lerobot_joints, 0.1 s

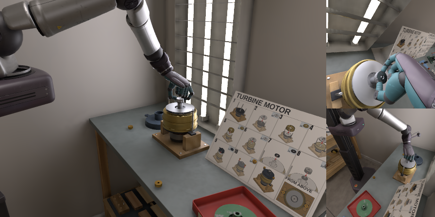R joints 36 73 47 80 78 -63 -65, 646 -166 205, 0 1 -100, 42 -91 -1, 15, tips 15 25 107, 17 67 108, 6 45 63, -10 42 56, -22 42 51. Torso joints 903. Base. Camera -192 -754 572, 72 59 -37, 63 -78 -1
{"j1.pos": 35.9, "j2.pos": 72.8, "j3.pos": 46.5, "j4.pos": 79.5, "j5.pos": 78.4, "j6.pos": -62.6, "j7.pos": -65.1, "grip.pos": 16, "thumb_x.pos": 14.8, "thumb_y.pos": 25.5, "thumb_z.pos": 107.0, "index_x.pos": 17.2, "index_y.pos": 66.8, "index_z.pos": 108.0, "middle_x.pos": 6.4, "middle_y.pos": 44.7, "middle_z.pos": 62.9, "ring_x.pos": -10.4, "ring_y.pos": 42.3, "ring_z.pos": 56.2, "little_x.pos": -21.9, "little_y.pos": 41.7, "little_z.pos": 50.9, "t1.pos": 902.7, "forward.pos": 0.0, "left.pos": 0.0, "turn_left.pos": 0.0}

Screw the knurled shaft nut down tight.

{"j1.pos": 35.7, "j2.pos": 72.7, "j3.pos": 46.6, "j4.pos": 79.4, "j5.pos": 78.6, "j6.pos": -62.9, "j7.pos": -64.9, "grip.pos": 0, "thumb_x.pos": 16.3, "thumb_y.pos": 30.0, "thumb_z.pos": 105.0, "index_x.pos": 17.9, "index_y.pos": 61.8, "index_z.pos": 106.0, "middle_x.pos": 6.4, "middle_y.pos": 44.3, "middle_z.pos": 63.2, "ring_x.pos": -10.6, "ring_y.pos": 42.5, "ring_z.pos": 55.9, "little_x.pos": -21.4, "little_y.pos": 41.6, "little_z.pos": 51.0, "t1.pos": 902.7, "forward.pos": 0.2, "left.pos": 0.0, "turn_left.pos": 0.0}
